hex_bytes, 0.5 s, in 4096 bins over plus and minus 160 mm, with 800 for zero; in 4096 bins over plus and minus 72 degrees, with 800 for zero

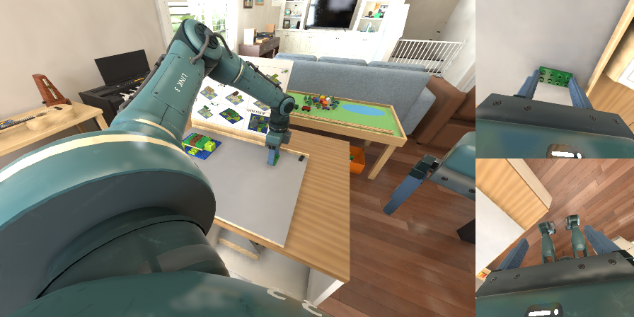R 260 218 107, 0 100 0, 61 0 -79, 110. L 138 435 531, 1 100 0, 45 0 89, 57. Base. Head 52 40. Camera 465, 0 64 77, 100 0 0

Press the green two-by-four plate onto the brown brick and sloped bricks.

8008008008008008000008AF7E160A8038018FB92F800800800800800
